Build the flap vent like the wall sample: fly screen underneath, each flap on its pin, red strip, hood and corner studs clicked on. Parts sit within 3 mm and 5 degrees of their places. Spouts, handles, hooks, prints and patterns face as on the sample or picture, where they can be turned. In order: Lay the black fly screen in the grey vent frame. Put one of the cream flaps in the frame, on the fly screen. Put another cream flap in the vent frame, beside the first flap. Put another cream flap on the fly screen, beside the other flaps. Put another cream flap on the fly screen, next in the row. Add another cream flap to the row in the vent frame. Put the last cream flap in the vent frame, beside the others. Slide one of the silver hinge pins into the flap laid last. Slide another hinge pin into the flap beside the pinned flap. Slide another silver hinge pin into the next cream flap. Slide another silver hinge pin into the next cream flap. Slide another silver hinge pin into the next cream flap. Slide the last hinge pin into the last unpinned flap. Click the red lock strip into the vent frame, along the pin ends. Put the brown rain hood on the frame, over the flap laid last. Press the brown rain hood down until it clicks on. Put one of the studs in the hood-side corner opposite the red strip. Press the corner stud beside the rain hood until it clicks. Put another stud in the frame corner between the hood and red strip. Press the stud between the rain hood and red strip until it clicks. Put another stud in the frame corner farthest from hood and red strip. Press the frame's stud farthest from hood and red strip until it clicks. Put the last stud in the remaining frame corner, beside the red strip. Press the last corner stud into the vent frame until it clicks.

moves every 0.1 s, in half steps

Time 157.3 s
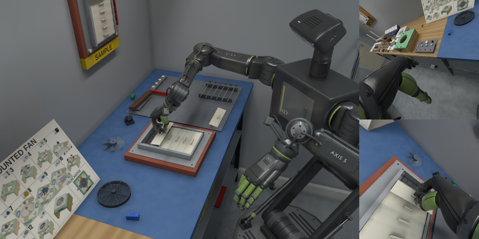C534 R479714543511599503408509537000t515539623i523553625m506554625r490542556l478542551e528653603 L552678415501600500592499540096t515512623i521394624m504394625r487393622l472396602e636652384

R501504497498500501500
R503506501497500502500
R501508502495500503500
R501508502492500503500
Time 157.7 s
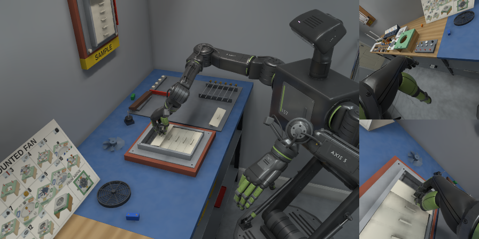C534 R479716543509600501408508537000t515539623i523553625m506554625r490542556l478542551e528654603 L552678415501600500592499540096t515512623i521394624m504394625r487393622l472396602e636652384

R504508502493500504500
R504508502496500505500
R504506502
R502504503499500503500
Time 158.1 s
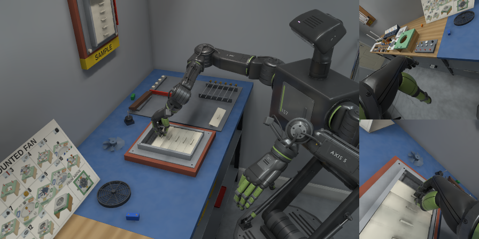C534 R479718543507600498407507537000t515539623i523553625m506554625r490542556l478542551e529655605 L552678415501600500592499540096t515512623i521394624m504394625r487393622l472396602e636652384

hold
hold
hold
Rt500506498i500496499m500497499
